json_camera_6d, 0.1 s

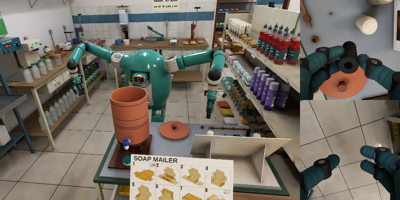R -583 -57 1611, 4 88 48, 92 15 -35, 28, tips 0 -23 145, 12 22 146, -12 22 147. L 365 69 1225, -1 91 41, -36 38 -85, 17, tips 0 18 145, 12 -16 146, -12 -16 147. Base. Camera 1666, -4 -88 -47
{"right": {"position": [-0.583, -0.057, 1.611], "rotation": [0.382, -0.452, 0.806, 0.924, 0.153, -0.352], "gripper": 0.028, "thumb": [0.000, -0.023, 0.145], "index": [0.012, 0.022, 0.146], "middle": [-0.012, 0.022, 0.147]}, "left": {"position": [0.365, 0.069, 1.225], "rotation": [0.934, 0.154, -0.322, -0.357, 0.379, -0.854], "gripper": 0.017, "thumb": [0.000, 0.018, 0.145], "index": [0.012, -0.016, 0.146], "middle": [-0.012, -0.016, 0.147]}, "base": [0.000, 0.000, 0.000]}

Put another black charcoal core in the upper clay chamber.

{"right": {"position": [-0.583, -0.056, 1.611], "rotation": [0.382, -0.451, 0.806, 0.924, 0.152, -0.352], "gripper": 0.028, "thumb": [0.000, -0.023, 0.145], "index": [0.012, 0.022, 0.146], "middle": [-0.012, 0.022, 0.147]}, "left": {"position": [0.314, 0.044, 1.209], "rotation": [0.914, 0.180, -0.363, -0.405, 0.354, -0.843], "gripper": 0.002, "thumb": [0.000, 0.013, 0.143], "index": [0.012, -0.011, 0.145], "middle": [-0.012, -0.012, 0.145]}, "base": [0.000, 0.000, 0.000]}
